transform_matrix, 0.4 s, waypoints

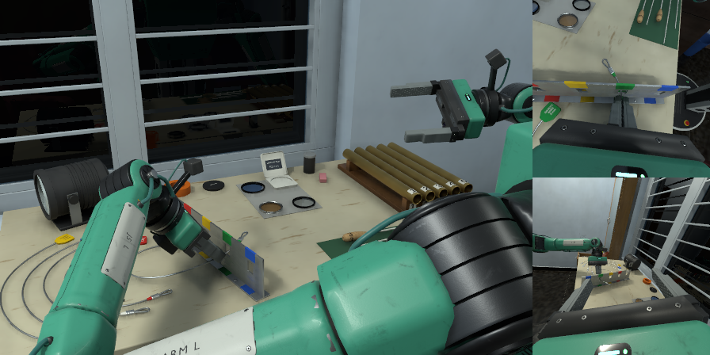R 527 -14 276, 36 93 -7, 86 -30 41, 110. L 564 329 46, 9 -65 -76, -99 -14 0, 2. Camera -188 532 528, 85 -34 -40, -37 -93 0
right matrix: -0.357 0.862 0.360 0.527 0.209 -0.302 0.930 -0.014 0.911 0.407 -0.073 0.276; gripper: 0.110
left matrix: 0.108 -0.990 0.088 0.564 -0.750 -0.139 -0.647 0.329 0.653 0.004 -0.757 0.046; gripper: 0.002

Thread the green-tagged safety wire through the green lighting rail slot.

right matrix: -0.357 0.862 0.360 0.527 0.208 -0.302 0.930 -0.014 0.910 0.407 -0.071 0.276
left matrix: 0.106 -0.990 0.090 0.564 -0.754 -0.139 -0.642 0.329 0.648 0.001 -0.762 0.046; gripper: 0.016
